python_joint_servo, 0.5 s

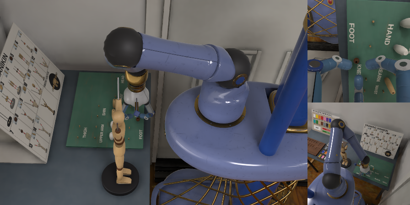R joints -23 60 -48 138 98 41 -79, 320 -116 47, -1 -1 -100, 88 -47 -1, 29, tips 0 -23 132, 20 11 132, -19 11 132. Torso joints 590. Base. Camera 315 808 1160, -4 -66 -75, -100 1 5
arm.servo_j([-0.407, 1.055, -0.845, 2.410, 1.712, 0.708, -1.374])
arm.gripper.move(0.029)
arm.move_thumb(0.000, -0.023, 0.132)
arm.move_index(0.020, 0.011, 0.132)
arm.move_middle(-0.019, 0.011, 0.132)
torso.move(0.590)
base.move(0.000, 0.000, 0.000)

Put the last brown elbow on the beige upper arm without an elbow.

arm.servo_j([-0.377, 1.106, -0.819, 2.407, 1.798, 0.731, -1.447])
